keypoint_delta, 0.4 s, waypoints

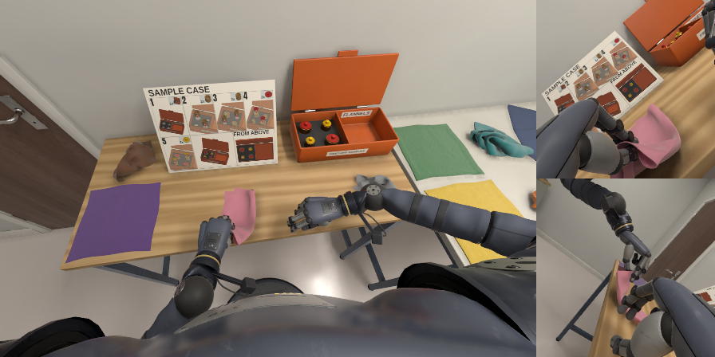R 93 606 207, -50 87 -7, -86 -50 -13, 28, tips 15 25 124, 24 69 125, 6 68 125, -10 40 66, -21 39 60. L -112 593 199, 4 90 44, -8 45 -89, 0, tips 15 -37 126, 24 -49 125, 6 -50 126, -11 -43 56, -22 -42 51. Base. Head -8 58. Camera 1525, 0 85 53, 100 0 0

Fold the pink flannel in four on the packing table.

R500500500497498499505502501t500500500i500500500m500500500r500500500l500500500 L507477560494516438494526442t505461480i495518491m497519488r500500500l500500500 B500500500
